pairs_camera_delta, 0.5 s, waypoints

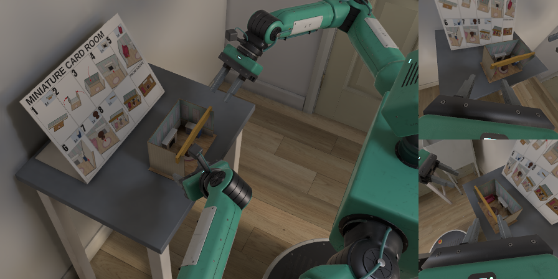R 31 -127 1277, -55 81 21, -67 -58 46, 40. L -49 79 1153, -44 -13 89, 83 -43 35, 60. Base. Camera 1103, 2 -63 -78

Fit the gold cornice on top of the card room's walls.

done
